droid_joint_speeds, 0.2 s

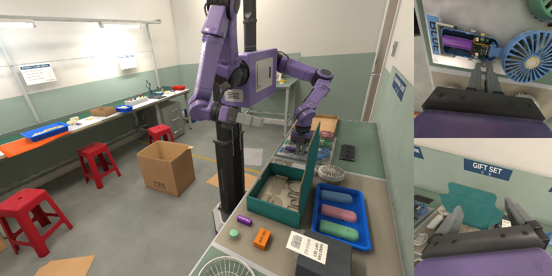R joints 161 21 -76 142 -128 111 136, 309 -439 341, 94 27 -21, 33 -88 34, 94. L joints 70 14 73 101 -88 -88 35, 343 -32 35, 0 0 -100, 100 9 0, 14. Torso joints 838. Base. Camera 574 -992 574, -61 68 -41, 77 63 -11

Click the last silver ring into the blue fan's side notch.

[0.00, 0.00, 0.00, 0.00, 0.00, 0.00, 0.00, 0.00, 0.01, 0.06, -0.03, 0.05, -0.03, 0.03, -0.02, 1.00, 0.000, 0.000, 0.000, 0.00]
